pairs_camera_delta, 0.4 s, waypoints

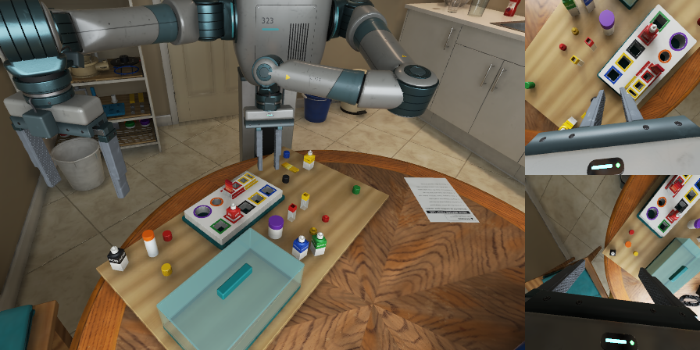R -317 16 565, -3 79 62, 98 14 -13, 128. L 17 -29 893, 0 90 44, -99 7 -15, 36. Camera 1382, 3 -79 -61

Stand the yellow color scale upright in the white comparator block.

R: position x=+0 y=+1 z=+0 | L: position x=+59 y=-40 z=+101 rotation rx=-9.1 ry=-22.9 rz=-24.4
